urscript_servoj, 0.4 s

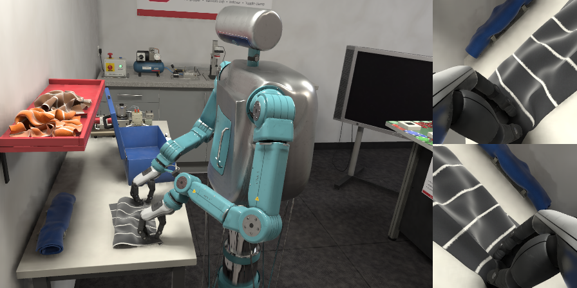R joints 13 29 -52 112 -5 -70 54, 377 -114 17, 3 0 -100, 99 11 3, 13, tips 15 29 125, 21 57 126, 4 57 125. L joints 8 26 -52 115 -12 -75 60, 355 113 17, 4 -1 -100, -100 -1 -4, 11, tips 15 -30 125, 21 -57 125, 4 -56 125. Torso joints 440. Base. Camera 405 1156 768, -21 -90 -37, -98 20 6
servoj([0.2196, 0.5007, -0.9122, 1.9568, -0.0911, -1.2148, 0.9357]) # right
rq_move(220) # right
set_thumb([0.015, 0.029, 0.125]) # right
set_index([0.021, 0.057, 0.126]) # right
set_middle([0.004, 0.057, 0.125]) # right
servoj([0.1401, 0.4612, -0.9049, 2.0070, -0.2178, -1.3108, 1.0409]) # left
rq_move(225) # left
set_thumb([0.015, -0.030, 0.125]) # left
set_index([0.021, -0.057, 0.125]) # left
set_middle([0.004, -0.056, 0.125]) # left
set_torso([0.440])
set_base([0.000, 0.000, 0.0000])

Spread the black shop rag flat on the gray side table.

servoj([0.2170, 0.5002, -0.9135, 1.9478, -0.0965, -1.2061, 0.9388]) # right
rq_move(255) # right
set_thumb([0.015, 0.040, 0.125]) # right
set_index([0.021, 0.048, 0.125]) # right
set_middle([0.004, 0.049, 0.126]) # right
servoj([0.1394, 0.4620, -0.9049, 2.0008, -0.2211, -1.3045, 1.0431]) # left
rq_move(255) # left
set_thumb([0.015, -0.040, 0.125]) # left
set_index([0.022, -0.048, 0.126]) # left
set_middle([0.004, -0.048, 0.125]) # left
